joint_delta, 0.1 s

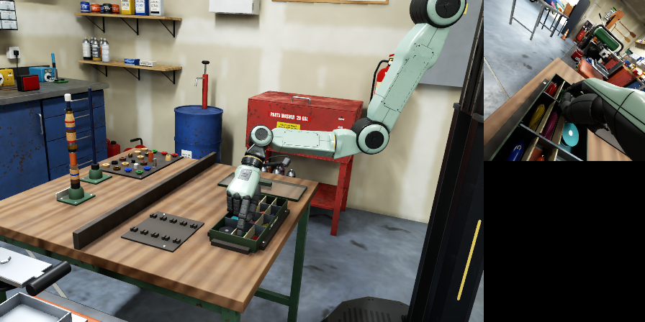R joints -13 14 79 36 -76 -68, 556 238 24, 1 4 -100, 22 97 4, 0, tips 42 93 113, 37 132 145, 7 48 77, -14 45 71. Torso joints 703. Base. Camera 396 1270 562, 16 -93 -32, -98 -19 5

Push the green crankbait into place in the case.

R500501495501504497500t500500500i501501499m500500500r500500500 B500500500
